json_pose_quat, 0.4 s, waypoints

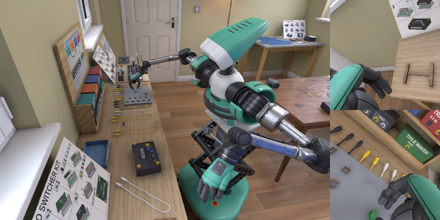R 378 -729 53, 1 0 -100, 98 -20 1, 21, tips 15 29 124, 23 65 125, 6 65 125, -10 40 66, -21 39 59. L 420 432 205, 1 0 -100, -92 -39 -1, 25, tips 15 -27 125, 24 -67 126, 6 -67 126, -10 -41 66, -21 -39 60. Base. Camera 713 768 805, -31 -78 -54, -93 37 1
{"right": {"position": [0.378, -0.729, 0.053], "rotation": [0.002, 0.773, 0.634, 0.002], "gripper": 0.021, "thumb": [0.015, 0.029, 0.124], "index": [0.023, 0.065, 0.125], "middle": [0.006, 0.065, 0.125], "ring": [-0.010, 0.040, 0.066], "little": [-0.021, 0.039, 0.059]}, "left": {"position": [0.420, 0.432, 0.205], "rotation": [0.005, -0.834, 0.552, -0.004], "gripper": 0.025, "thumb": [0.015, -0.027, 0.125], "index": [0.024, -0.067, 0.126], "middle": [0.006, -0.067, 0.126], "ring": [-0.010, -0.041, 0.066], "little": [-0.021, -0.039, 0.060]}, "base": [0.000, 0.000, 0.000]}

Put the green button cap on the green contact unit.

{"right": {"position": [0.377, -0.727, 0.027], "rotation": [0.004, 0.776, 0.631, 0.001], "index": [0.023, 0.064, 0.125]}, "left": {"thumb": [0.014, -0.027, 0.124], "ring": [-0.010, -0.041, 0.065]}}
